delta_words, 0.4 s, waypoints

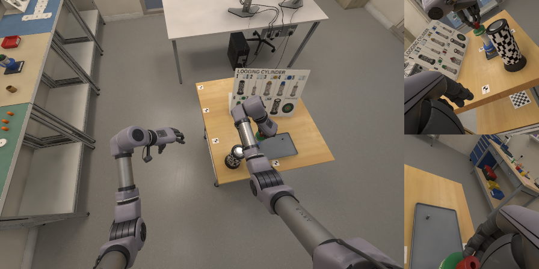R 318 738 344, 1 100 0, 91 -1 -42, 16, tips 15 32 123, 22 61 124, 5 64 125, -12 43 56, -28 40 51. L -144 698 254, 0 100 0, -87 0 -49, 96, tips 15 12 123, 26 -105 124, 5 -106 125, -16 -106 122, -40 -102 103. Base. Head -11 66. Camera 1802, 0 91 41, 100 0 0

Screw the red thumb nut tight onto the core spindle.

R down 3 near 2 tipaway 0 open 2t500499500i500501500m500501500r500500500l500500500 L left 1t500500500i500500500m500500500 B500500500
